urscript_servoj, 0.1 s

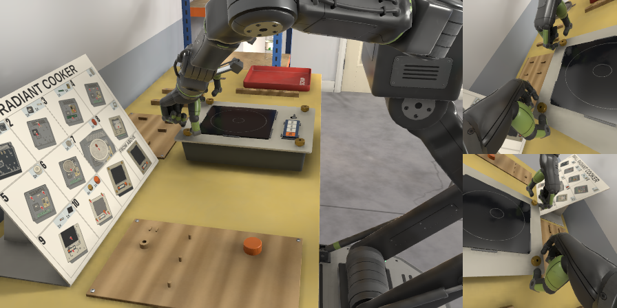R joints 95 42 -114 96 102 -33 -18, 505 -112 75, 0 -1 -100, 45 89 -1, 20, tips 17 22 107, 17 71 108, 7 44 74, -10 40 66, -21 39 60. L joints 106 36 -130 102 78 -23 29, 505 103 75, -1 0 -100, -69 72 1, 21, tips 17 -22 106, 17 -72 108, 6 -44 74, -10 -40 66, -21 -39 59. Torso joints 353. Base. Camera 230 984 506, 16 -87 -47, -98 -18 0
servoj([1.6514, 0.7291, -1.9846, 1.6715, 1.7880, -0.5838, -0.3102]) # right
rq_move(201) # right
set_thumb([0.017, 0.022, 0.107]) # right
set_index([0.017, 0.071, 0.108]) # right
set_middle([0.007, 0.044, 0.074]) # right
set_ring([-0.010, 0.040, 0.066]) # right
set_little([-0.021, 0.039, 0.060]) # right
servoj([1.8530, 0.6302, -2.2766, 1.7862, 1.3583, -0.3971, 0.5074]) # left
rq_move(200) # left
set_thumb([0.017, -0.022, 0.106]) # left
set_index([0.017, -0.072, 0.108]) # left
set_middle([0.006, -0.044, 0.074]) # left
set_ring([-0.010, -0.040, 0.066]) # left
set_little([-0.021, -0.039, 0.059]) # left
set_torso([0.353])
set_base([0.000, 0.000, 0.0000])

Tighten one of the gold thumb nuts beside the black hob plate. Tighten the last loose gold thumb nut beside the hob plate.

servoj([1.5426, 0.7208, -1.8258, 1.5726, 1.9433, -0.7488, -0.6772]) # right
rq_move(200) # right
set_index([0.017, 0.072, 0.108]) # right
servoj([1.7944, 0.6519, -2.1800, 1.8458, 1.0504, -0.5762, 0.9332]) # left
rq_move(201) # left
set_thumb([0.016, -0.022, 0.107]) # left
set_little([-0.021, -0.039, 0.060]) # left
set_torso([0.352])
